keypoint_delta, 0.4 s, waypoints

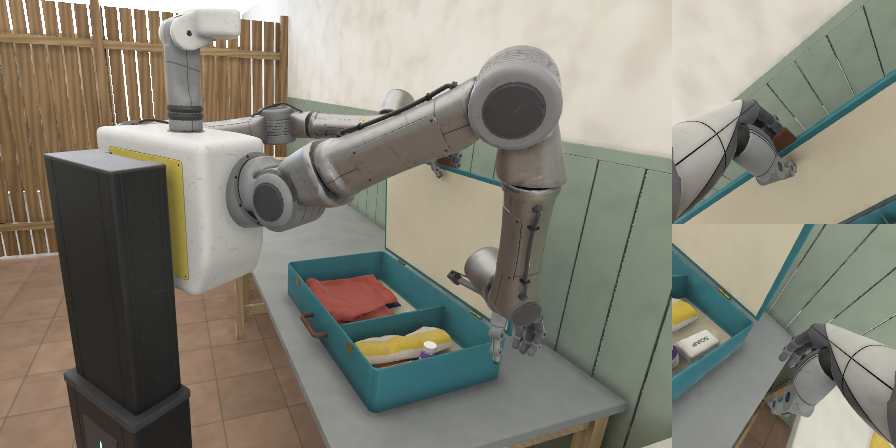R 374 498 767, 3 100 2, 85 -4 53, 58, tips 13 14 134, 25 88 135, 7 88 135, -11 88 131. L 316 211 1196, 27 95 12, -88 30 -36, 26, tips 15 -29 134, 25 -72 135, 7 -72 135, -11 -72 132. Base. Camera 685, 1 30 95, 100 -5 0

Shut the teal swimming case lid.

R503500476503501501502499503t500500500m500499500r500500500 L500500501504499502496502499t500499500i500500500m500500500r500500500 B500500500
